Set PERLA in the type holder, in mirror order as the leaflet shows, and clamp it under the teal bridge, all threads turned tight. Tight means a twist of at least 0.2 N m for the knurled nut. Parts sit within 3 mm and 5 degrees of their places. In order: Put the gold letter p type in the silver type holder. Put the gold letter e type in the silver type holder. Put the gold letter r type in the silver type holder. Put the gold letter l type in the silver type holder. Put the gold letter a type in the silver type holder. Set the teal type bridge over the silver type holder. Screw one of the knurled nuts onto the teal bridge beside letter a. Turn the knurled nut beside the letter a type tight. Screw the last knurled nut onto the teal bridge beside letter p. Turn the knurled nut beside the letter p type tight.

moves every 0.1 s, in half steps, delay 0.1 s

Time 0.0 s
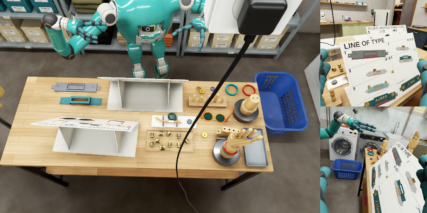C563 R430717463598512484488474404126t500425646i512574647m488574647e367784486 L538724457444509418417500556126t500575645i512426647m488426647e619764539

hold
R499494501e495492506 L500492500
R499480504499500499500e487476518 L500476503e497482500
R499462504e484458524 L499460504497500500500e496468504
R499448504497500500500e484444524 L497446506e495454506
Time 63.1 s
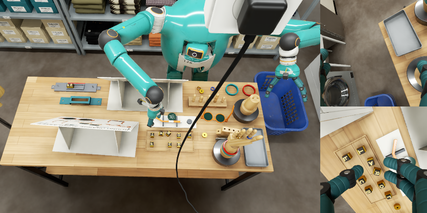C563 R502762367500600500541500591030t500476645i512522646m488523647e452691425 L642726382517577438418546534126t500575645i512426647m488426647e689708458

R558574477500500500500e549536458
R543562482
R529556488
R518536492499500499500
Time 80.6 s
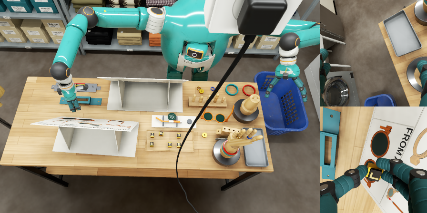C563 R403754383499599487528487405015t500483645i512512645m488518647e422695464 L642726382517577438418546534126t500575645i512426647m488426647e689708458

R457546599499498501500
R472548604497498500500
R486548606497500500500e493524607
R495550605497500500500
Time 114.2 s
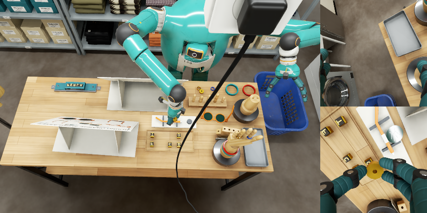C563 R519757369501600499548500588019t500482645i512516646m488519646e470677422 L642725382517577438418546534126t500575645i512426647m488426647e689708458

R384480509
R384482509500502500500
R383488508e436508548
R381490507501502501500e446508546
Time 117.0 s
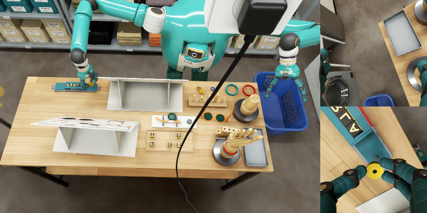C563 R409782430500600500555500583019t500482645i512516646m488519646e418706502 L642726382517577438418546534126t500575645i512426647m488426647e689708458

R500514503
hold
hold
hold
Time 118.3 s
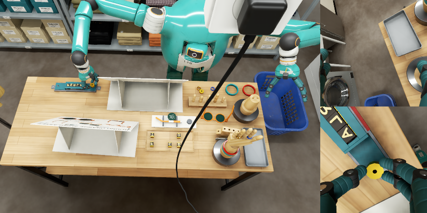C563 R408787431500600500556500583019t500482645i512516646m488519646e418705502 L642726382517577438418546534126t500575645i512426647m488426647e689708458

R500506500
hold
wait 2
R500502500
R500504500
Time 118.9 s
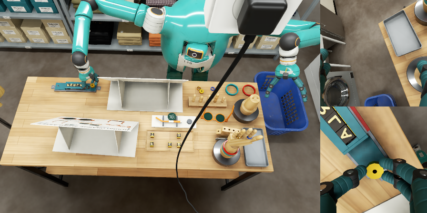C563 R408788431500600500556500583019t500481645i512516646m488519646e418705501 L642726382517577438418546534126t500575645i512426647m488426647e689708458

R500506500
R500508500
Rt500506498m500495499
hold
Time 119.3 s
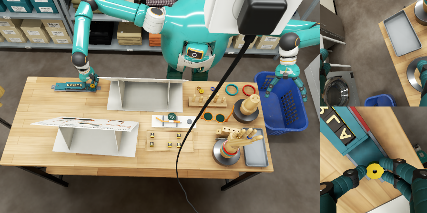C563 R408789431500600500556500583019t500481645i512516645m488519646e418705501 L642726382517577438418546534126t500575645i512426647m488426647e689708458

hold
R501500501500546500500t500505498i500499500m500496499
R503500503500592500500t500506498m500495499e500500506
R503500503500608500500
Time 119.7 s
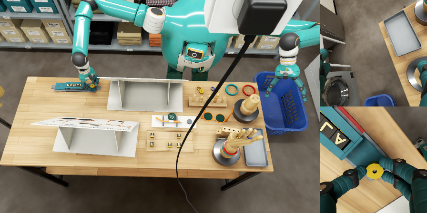C563 R408789431500600500574500567019t500481645i512516645m488519646e418705501 L642726382517577438418546534126t500575645i512426647m488426647e689708458

R501500501501610499500t500507498i500498500e500500503
R501500501501610499500t500508497i500497499m500494498
R501500501500610500500t500509497i500496499
R503500500501610501500e500500500
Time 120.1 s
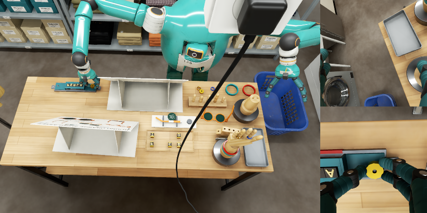C563 R408789432500600500600500491019t500481645i512516646m488518647e418705501 L642726382517577438418546534126t500575645i512426647m488426647e689708458

R503500500503610500500
R503500500500608500500m500493498
R503500500500610500500e500500503
R501500499500610500500
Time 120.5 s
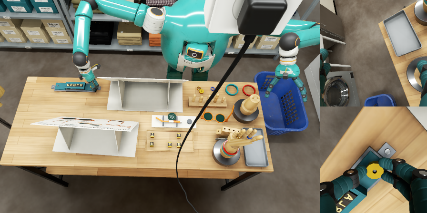C563 R409789432500600500560500420018t500482645i512515646m488518647e418704501 L642726382517577438418546534126t500575645i512426647m488426647e689708458

R501500499500610500500
R501500499501608499500e500500497
R500500497501610499500
R500500497501610501500
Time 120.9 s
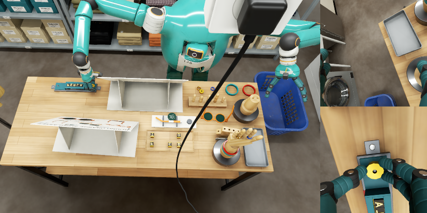C563 R409789431501600500481500402018t500482645i512516646m488518647e418704501 L642726382517577438418546534126t500575645i512426647m488426647e689708458

R500500497501610501500e500500497
R499500499500608500500
R499500499500610500500
R499500499500610500500e500498497
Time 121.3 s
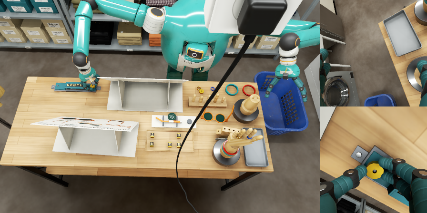C563 R409789431500600500415500448018t500482645i512516646m488518647e418703500 L642726382517577438418546534126t500575645i512426647m488426647e689708458

R497500500501610499500
R497500500501610499500
R497500500501610501500e499500499
R497500500501610501500
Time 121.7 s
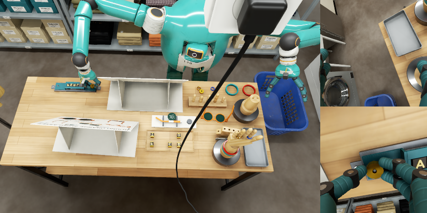C563 R409789431500600500404500528018t500482645i512515646m488518647e419702499 L642726382517577438418546534126t500575645i512426647m488426647e689708458

R497500503500610500500
R497500503500610500500e501500501
R499500501501604499500
R499500501501564499500
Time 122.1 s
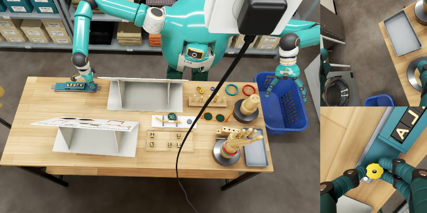C563 R409789431500600500456500590018t500482645i512515646m488518647e418702500 L642726382517577438418546534126t500575645i512426647m488426647e689708458

R500500503500522500500
hold
hold
Rt500507498i500498499m500496499
R499498501500490500500t500502500i500499500m500498500
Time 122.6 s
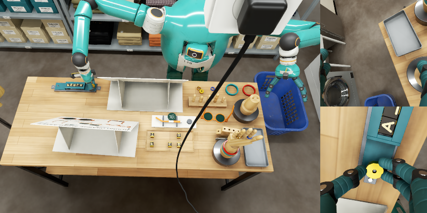C563 R408789431500600500474500596018t500482645i512515646m488518647e419702499 L642726382517577438418546534126t500575645i512426647m488426647e689708458

R501498501500450500500t500499500i500501500m500501500
R501498501500408500500t500498500i500502500m500502500e499506501
R503498500500390500500t500498499i500503500m500503500
R501500499499388499500
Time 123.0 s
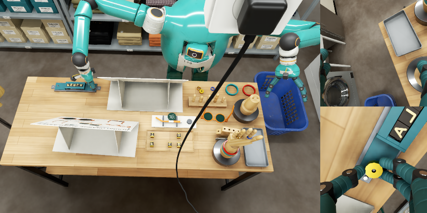C563 R409789431500600500441500580022t500479646i512517646m488519647e419702500 L642726382517577438418546534126t500575645i512426647m488426647e689708458

R501500499499386499500e499504501
R501500499499386501500i500501500
R501500501499386501500i500502500
R501500501500386500500e500504503
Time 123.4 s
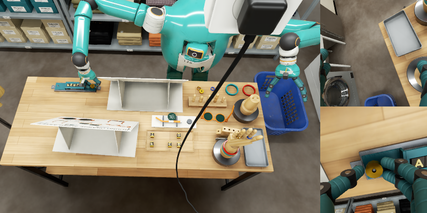C563 R409789431500600500400500508025t500478645i512519646m488521647e418703500 L642726382517577438418546534126t500575645i512426647m488426647e689708458

R501500501499388499500t500500501i500502501
R501500501499386499500
R501500501500386500500e500504503
R500500500500386500500
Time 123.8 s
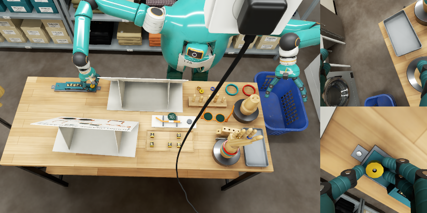C563 R409789431500600500429500429027t500478645i512521647m488521647e418703501 L642726382517577438418546534126t500575645i512426647m488426647e689708458

R499500501500386500500
R499500501500386500500e500504506
R499500501499386499500
R499500501499386499500
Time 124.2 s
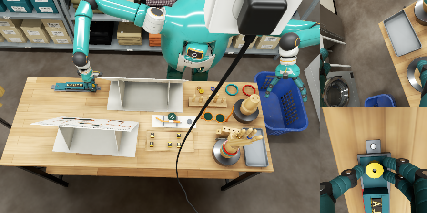C563 R409789432500600500508500400027t500478646i512521647m488521647e418704501 L642726382517577438418546534126t500575645i512426647m488426647e689708458

R499500501499388501500
R500500500499386501500e499506501
R499500499500388500500
R497500500499388499500
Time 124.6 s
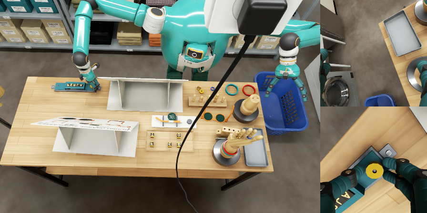C563 R409789432500600500581500442027t500478646i512521647m488521647e418704501 L642726382517577438418546534126t500575645i512426647m488426647e689708458

R499500501500386500500e500504503
R499500499500386500500
R500500497500386500500
R499500499499386499500e499504501
